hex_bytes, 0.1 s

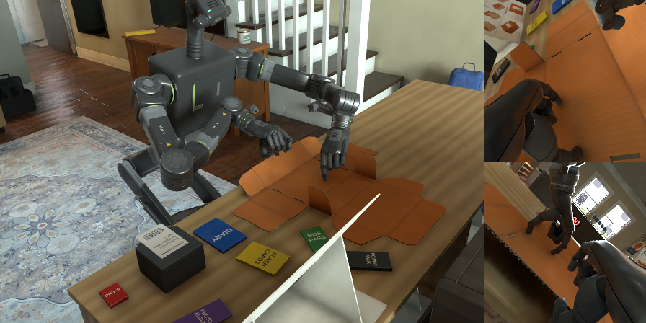R 80 674 1258, 32 89 -34, 78 -45 -43, 28, tips 16 17 107, 17 75 107, 6 43 74, -10 40 66, -22 39 60. L 234 713 1219, 2 100 0, 48 -1 88, 48, tips 14 -6 121, 12 -93 122, 6 -44 74, -10 -40 66, -22 -39 59. Base. Camera 728, -3 48 88, 100 6 0

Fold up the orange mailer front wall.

7DB8A8823883863849C0F80080080080080080080080080080080080080080080080080080080080080080E80080080080A8137FA800800800800800800800800800800800800
